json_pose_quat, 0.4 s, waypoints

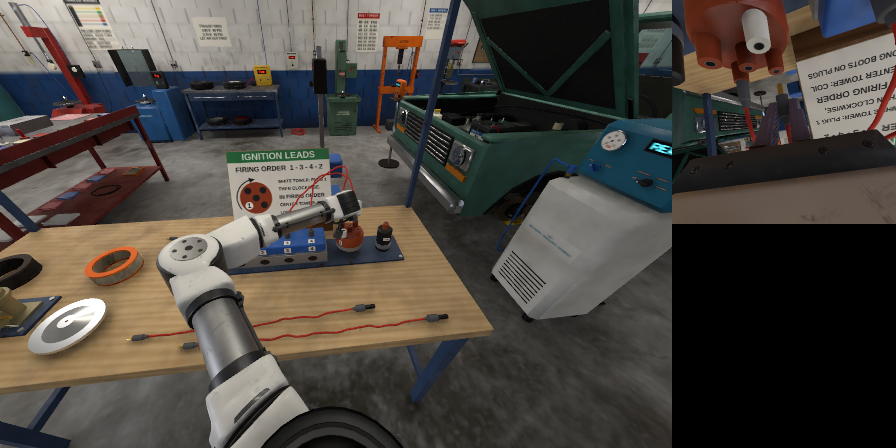R 929 -51 191, 78 -1 -62, 2 100 1, 15. Base. Camera 256 -3 656, 79 -3 -62, -4 -100 0
{"arm": {"position": [0.929, -0.051, 0.191], "rotation": [0.433, 0.012, 0.901, -0.002], "gripper": 0.015}, "base": [0.000, 0.000, 0.000]}

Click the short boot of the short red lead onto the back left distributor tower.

{"arm": {"position": [0.929, -0.051, 0.178], "gripper": 0.000}}
